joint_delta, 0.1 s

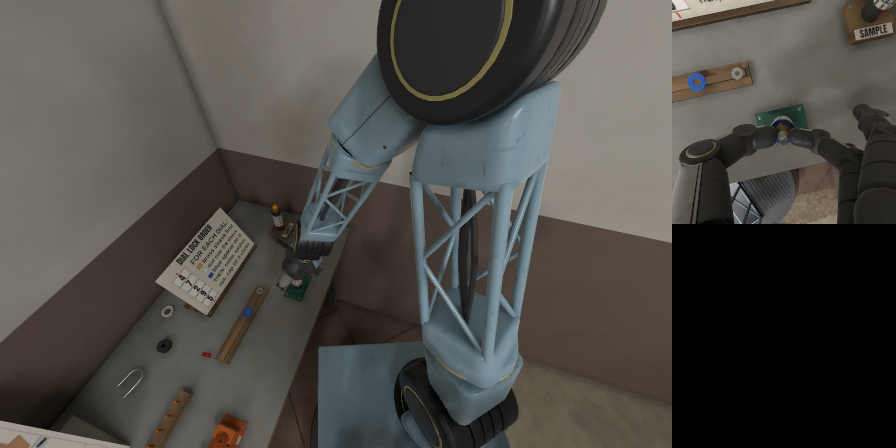R joints -22 18 17 143 35 0 39, 427 316 97, 21 28 -94, 81 -59 1, 12, tips 0 -20 158, 30 95 176, 0 15 160, -30 94 176. Torso joints 452. Base. Camera 17 200 820, 64 -3 -76, -4 -100 0

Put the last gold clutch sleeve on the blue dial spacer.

R501501501500500499500500t500499500i500500500m500501500r500500500 B500500500
